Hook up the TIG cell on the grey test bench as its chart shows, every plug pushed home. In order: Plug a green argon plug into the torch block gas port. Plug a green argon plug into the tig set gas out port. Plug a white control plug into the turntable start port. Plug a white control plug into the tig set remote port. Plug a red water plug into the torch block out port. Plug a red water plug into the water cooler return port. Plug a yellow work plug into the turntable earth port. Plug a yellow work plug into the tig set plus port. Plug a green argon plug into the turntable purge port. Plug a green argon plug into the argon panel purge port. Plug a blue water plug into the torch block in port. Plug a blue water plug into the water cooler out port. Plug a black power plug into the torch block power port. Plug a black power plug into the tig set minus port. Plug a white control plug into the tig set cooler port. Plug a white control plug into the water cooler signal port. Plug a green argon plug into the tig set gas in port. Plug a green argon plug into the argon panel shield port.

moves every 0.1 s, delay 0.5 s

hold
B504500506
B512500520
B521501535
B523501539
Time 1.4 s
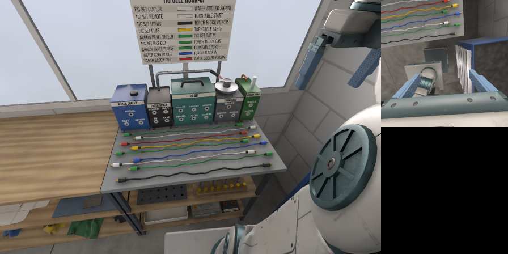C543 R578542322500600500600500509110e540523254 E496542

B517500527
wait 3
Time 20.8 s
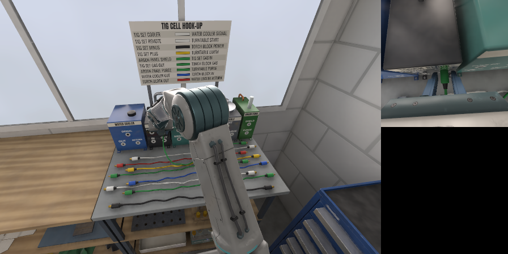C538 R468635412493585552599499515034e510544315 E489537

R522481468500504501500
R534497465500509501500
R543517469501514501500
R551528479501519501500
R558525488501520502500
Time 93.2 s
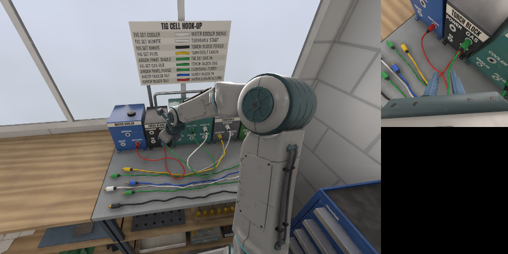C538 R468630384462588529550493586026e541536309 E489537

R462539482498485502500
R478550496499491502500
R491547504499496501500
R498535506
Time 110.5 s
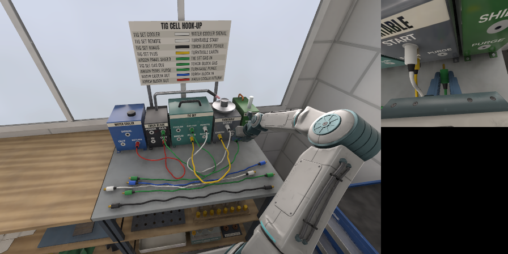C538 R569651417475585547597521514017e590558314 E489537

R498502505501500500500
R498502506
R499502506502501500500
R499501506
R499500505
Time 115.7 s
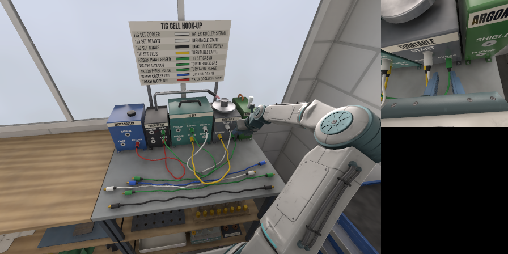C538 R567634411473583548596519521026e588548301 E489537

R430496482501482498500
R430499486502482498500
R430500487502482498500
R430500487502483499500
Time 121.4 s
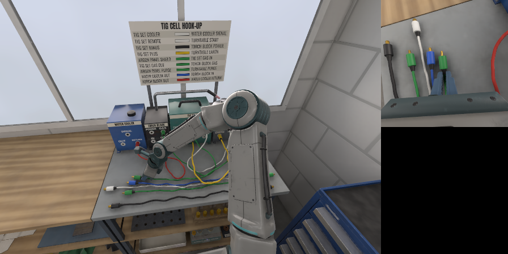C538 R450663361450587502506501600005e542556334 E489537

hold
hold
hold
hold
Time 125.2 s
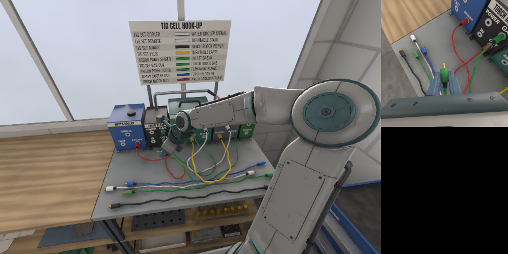C538 R484624363454586520540500592017e566535295 E489537

R571501512500516499500
R571500511500517499500
R571500511500517500500
R571501511500516500500
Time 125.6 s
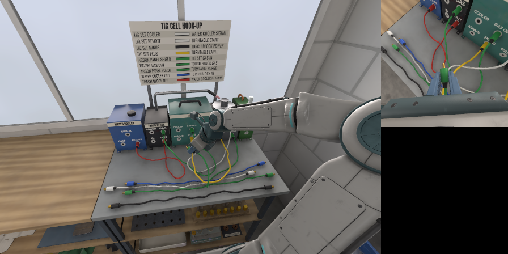C538 R514624369460586530561501579017e576535282 E489537

R571502513500516499500
R569504518500517499500
R565508524499517499500
R557516535499516499500e515513530
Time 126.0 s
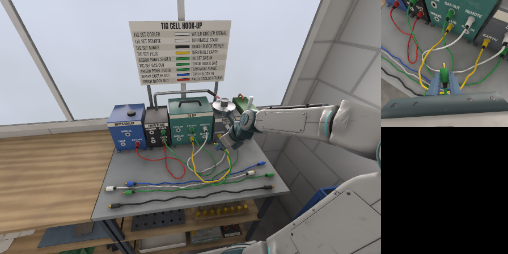C538 R544624374468586539578501562017e581536273 E489537

R548523546500516499500
R536529553500516499500
R525532557500514499500
R515535555501510499500
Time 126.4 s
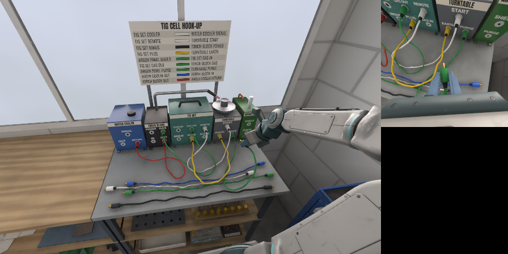C538 R573626381479587545591501542017e586539275 E489537

R509536550501506499500
R503531539
R498525529
R496514516
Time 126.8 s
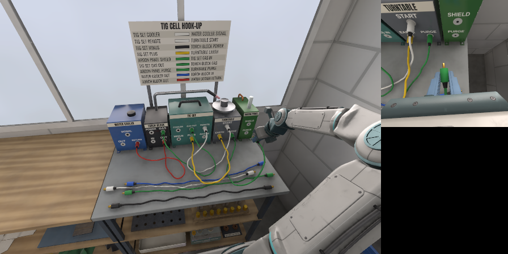C538 R590637402489587548598501521017e591548296 E489537

R497505506500501500500
hold
hold
hold
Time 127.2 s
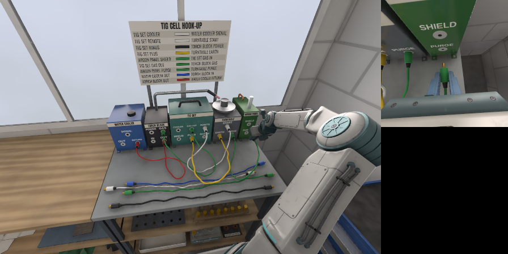C538 R593651419492587549599500516017e592560313 E489537

hold
hold
R499499501
hold
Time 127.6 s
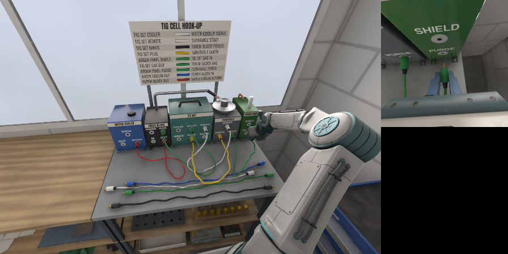C538 R592652421493587549599500514017e592561315 E489537

hold
hold
hold
R500500501501499500500
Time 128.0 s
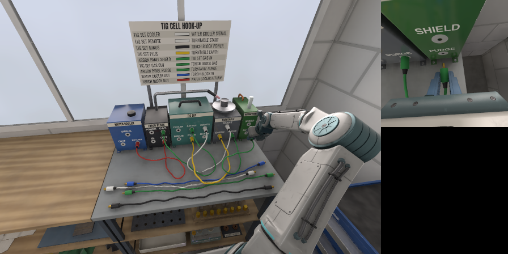C538 R592652421492587549599500515017e592561315 E489537

R500501503502499500500
R500501505503500500500
R499500506
R499500506
R499500506
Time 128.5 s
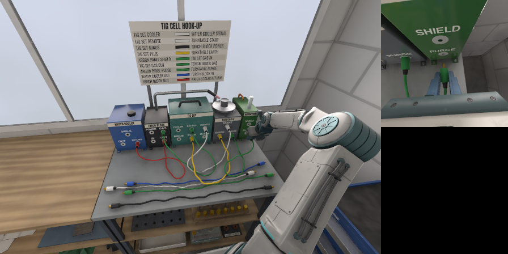C538 R592652421492587549599500515017e592561315 E489537

R499501506
R499502505
R499502505
R500502505
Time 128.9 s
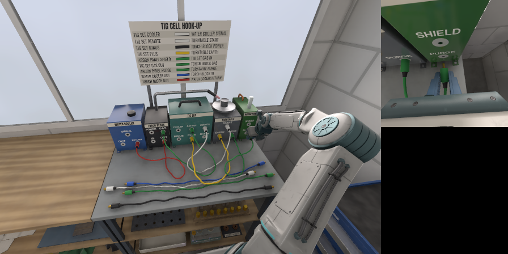C538 R592652423492585551599500515017e592562316 E489537

R500501505
R499501505
R499500505
R498500506
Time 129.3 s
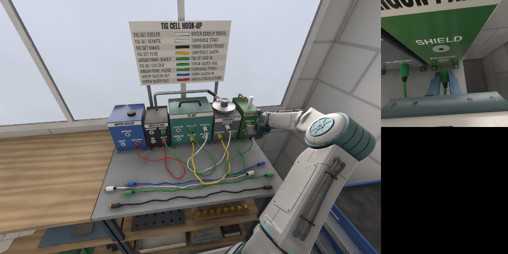C538 R591652425492585551599500515017e592563318 E489537

R498500507
R498500508
R498500508
R498500509
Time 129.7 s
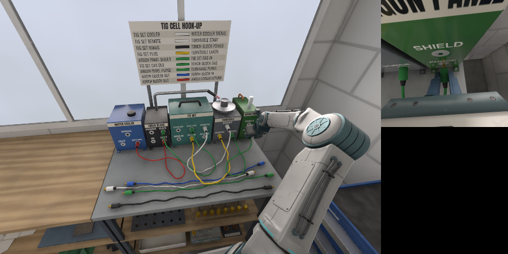C538 R591653428492585551599500515017e591564319 E489537

R498500510
R497500510
R498500509
R497500510
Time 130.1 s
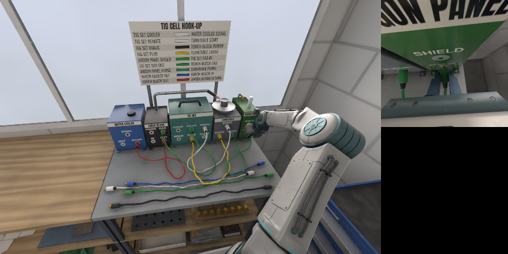C538 R591653429492586551599500515017e591565321 E489537

R497500511
hold
R500501502500500500500 B500500500
R499501502501500500500
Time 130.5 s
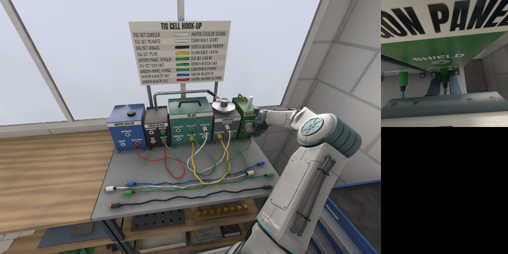C538 R590653431492586550599500515017e590566323 E489537

R499501502502500500500
hold
hold
hold
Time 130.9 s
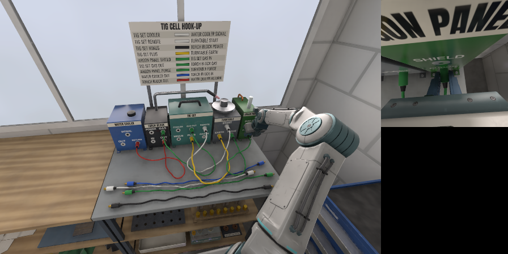C538 R590653431492587549599500515017e590566323 E489537

R500500500500500500500
hold
hold
hold
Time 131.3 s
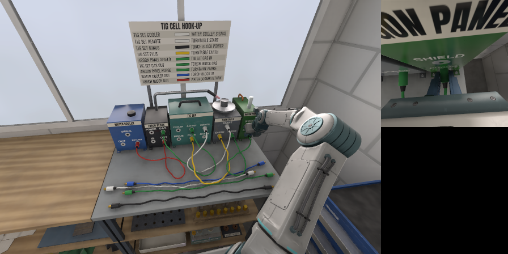C538 R591653430493586550599500515017e590566322 E489537

hold
R500500500500500500512
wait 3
R500493497501500500497
R499481490502500501500
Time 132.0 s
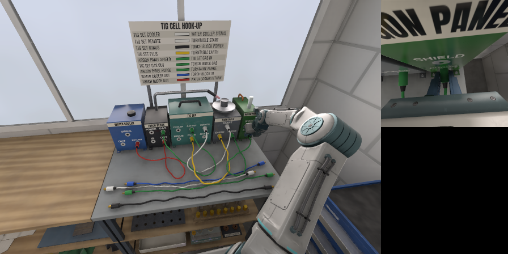C538 R591653430493586550599500515017e590565322 E489537

R496468478502499501500
R491460467500497500500
R480461461500493500500
R465468457500488500500
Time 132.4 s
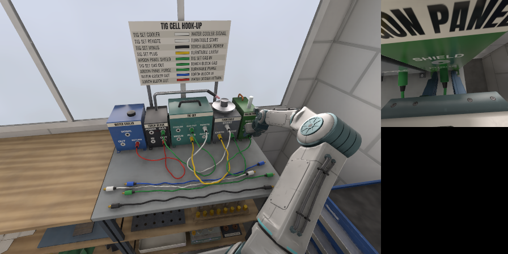C538 R591652430493586550599500515029e590565321 E489537

R452478458499484500500
R442486463499482500500
R436493469499482500500
R433497474499482500500e493491489
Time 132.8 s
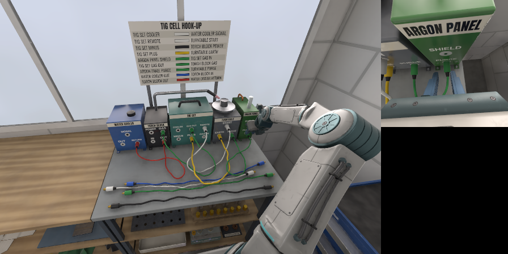C538 R588639420491585551598500518026e589552307 E489537

R431499477500481500500
R431500478500481501500
R431500478499482501500
R432499478499482500500
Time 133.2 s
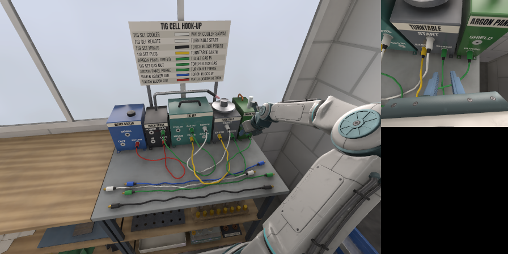C538 R567631403480585548592499539026e584543295 E489537

R433500478500482500500
R433500478500482500500
R433500479500482500500
R433500478500482500500
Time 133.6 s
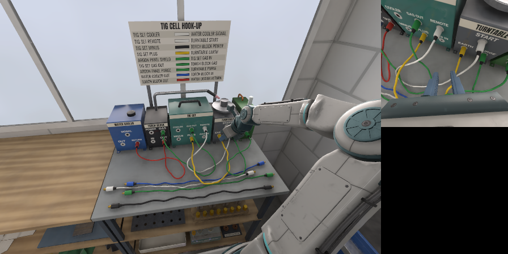C538 R539630393469586541578499562026e580541294 E489537

R433500478499482500500
R433500478499482500500
R433500478500482500500
R434501477500482500500e477509529
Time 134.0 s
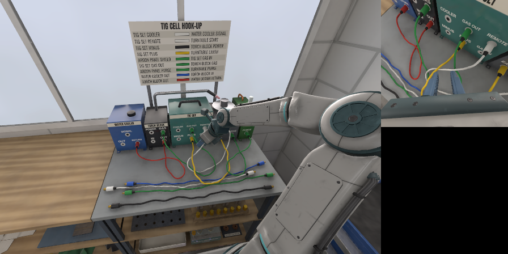C538 R510630383460586531560499580026e574540299 E489537

R435502475500482500500
R436504472500482500500
R440511469500483500500
R447521466500484500500
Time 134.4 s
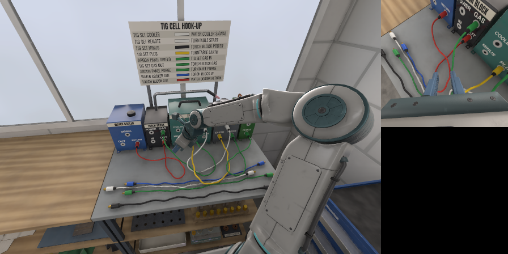C538 R482630373454587519536499593026e564541309 E489537

R460534470499487500500
R476545479500492500500
R489548490500496501500
R497540496
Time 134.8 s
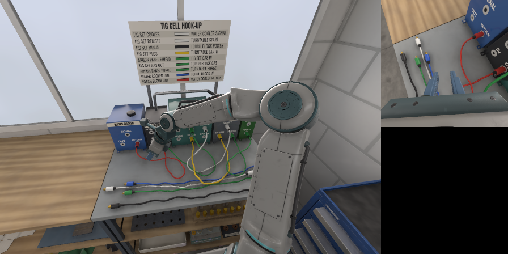C538 R454632362451587506511499599026e551545321 E489537

R500527499
R501512500
hold
hold
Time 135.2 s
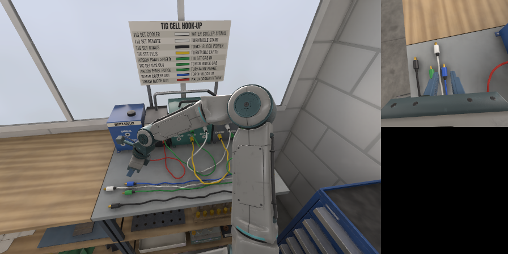C538 R440648351451587498494499600026e539552331 E489537

R500499500
hold
R499500500
R496502501
